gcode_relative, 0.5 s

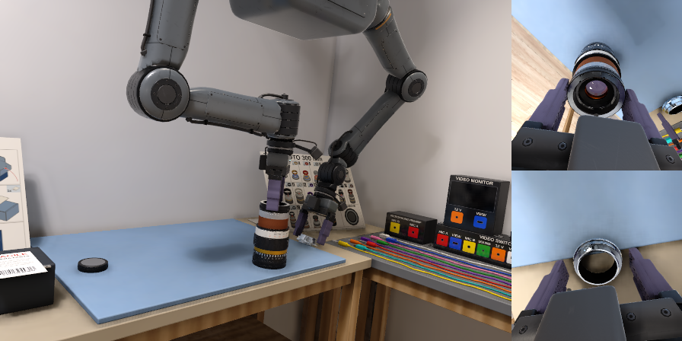R 145 -298 34, 0 37 -93, 100 -1 0, 84. L 68 -51 166, 0 0 -100, 61 -79 0, 73. Base. Camera -604 655 334, 73 -68 -10, -68 -73 9

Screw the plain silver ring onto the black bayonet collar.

T1 G91 G1 X0.6 Y1.8 Z-8.0 A-0.2 B0.0 C0.0 S55.8
T2 G91 G1 X0.0 Y0.8 Z-0.1 A-0.1 B0.0 C-58.2 S59.9
